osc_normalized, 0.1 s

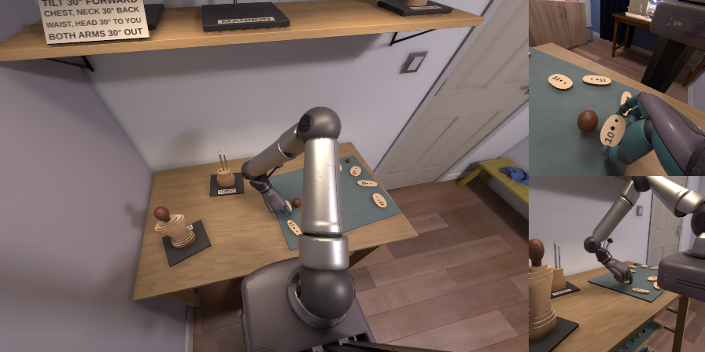R 414 -44 50, 10 -45 -89, -98 -22 0, 38, tips 15 11 125, 15 83 126, 7 44 65, -9 41 58, -21 40 53. Base. Camera 16 138 805, 61 -13 -79, -21 -98 0

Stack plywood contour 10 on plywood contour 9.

[0.000, 0.000, 0.000, 0.000, 0.000, 0.000, 0.52, 0.000, 0.000, 0.000, 0.000, 0.000, 0.000, 0.000, 0.000, 0.000, -0.003, 0.005, -0.006, -0.002, 0.005, -0.006, 0.000, 0.000, 0.000]
